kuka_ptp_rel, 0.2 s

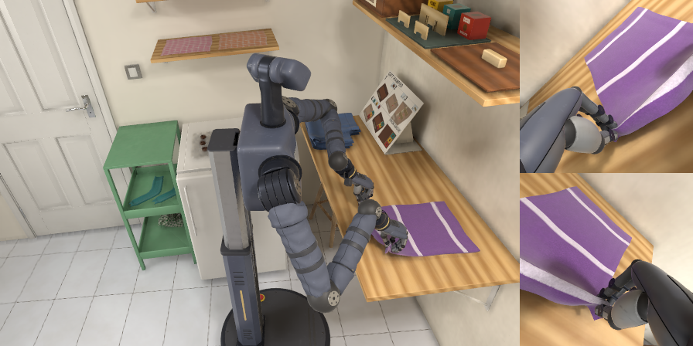R joints 20 26 -48 121 10 -85 42, 445 -75 64, 0 0 -100, 98 22 0, 1, tips 16 36 125, 22 52 126, 4 52 126, -12 47 122, -28 49 109. L joints 58 51 -100 136 14 -85 98, 382 160 65, 0 0 -100, -100 -8 0, 0, tips 17 -39 125, 23 -52 126, 8 -51 126, -12 -47 122, -28 -49 109. Torso joints 828. Base. Camera 110 -1043 1103, -9 80 -59, 100 6 -7

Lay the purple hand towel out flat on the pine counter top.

R: PTP_REL {A1 -1.23, A2 -0.12, A3 -0.75, A4 -1.77, A5 -2.06, A6 2.43, A7 0.60}
R: GRIP(0.0)
L: PTP_REL {A1 -0.56, A2 -0.77, A3 -1.62, A4 -2.12, A5 -1.68, A6 1.56, A7 1.00}
